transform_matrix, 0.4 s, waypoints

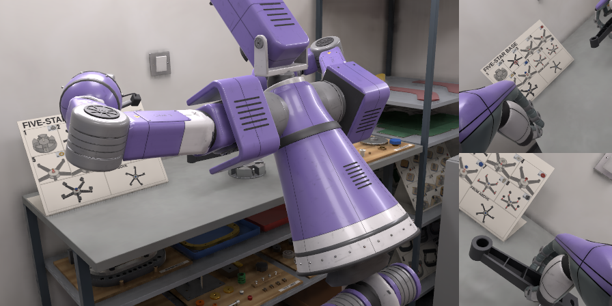R 540 -119 125, -1 6 -100, 99 10 0, 24, tips 15 28 124, 23 67 125, 6 68 125, -10 42 56. L 380 338 222, 0 0 -100, -97 24 0, 0, tips 14 -42 123, 21 -50 125, 4 -50 125, -13 -51 122. Base. Camera -740 809 582, 76 -58 -29, -62 -79 -4
right matrix: -0.101 0.995 -0.008 0.540 0.993 0.101 0.061 -0.119 0.061 -0.002 -0.998 0.125; gripper: 0.024; thumb: 0.015 0.028 0.124; index: 0.023 0.067 0.125; middle: 0.006 0.068 0.125; ring: -0.010 0.042 0.056
left matrix: -0.238 -0.971 -0.001 0.380 -0.971 0.238 0.001 0.338 -0.001 0.001 -1.000 0.222; gripper: 0.000; thumb: 0.014 -0.042 0.123; index: 0.021 -0.050 0.125; middle: 0.004 -0.050 0.125; ring: -0.013 -0.051 0.122
base: 0.000 0.000 0.000

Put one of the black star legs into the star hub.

right matrix: -0.092 0.996 -0.009 0.537 0.994 0.093 0.061 -0.129 0.062 -0.003 -0.998 0.094; gripper: 0.010; thumb: 0.018 0.057 0.113; index: 0.022 0.052 0.120; middle: 0.006 0.053 0.119; ring: -0.010 0.043 0.056
left matrix: -0.238 -0.971 -0.001 0.380 -0.971 0.238 0.002 0.338 -0.001 0.001 -1.000 0.222; thumb: 0.015 -0.043 0.123; index: 0.021 -0.048 0.124; middle: 0.004 -0.049 0.124
